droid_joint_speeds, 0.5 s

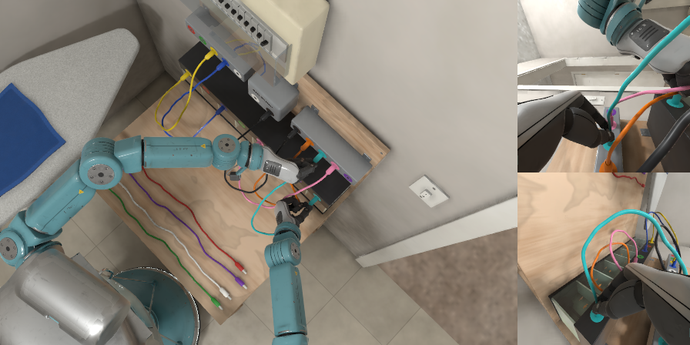R joints 133 39 -124 98 78 -28 -40, 677 -174 131, 78 -24 -57, 7 95 -30, 0, tips 15 38 126, 16 53 126, 6 44 68. L joints 134 -3 -132 56 63 11 28, 737 -116 267, 79 -28 -55, 2 90 -43, 0, tips 14 -38 125, 16 -54 126, 7 -44 67. Torso joints 191. Base. Camera 418 -250 1486, 17 17 -97, 71 -71 0

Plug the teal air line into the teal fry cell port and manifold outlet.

[-0.01, -0.01, 0.00, -0.03, 0.02, 0.01, -0.03, 0.99, -0.003, -0.025, 0.006, -0.005, 0.027, 0.006, 0.000, -0.002, 0.008, 0.00, -0.02, -0.04, -0.04, -0.01, 0.03, 0.04, 1.00, -0.002, 0.027, 0.008, -0.003, -0.026, 0.010, 0.000, 0.000, 0.009, 0.000, 0.000, 0.000, 0.000]
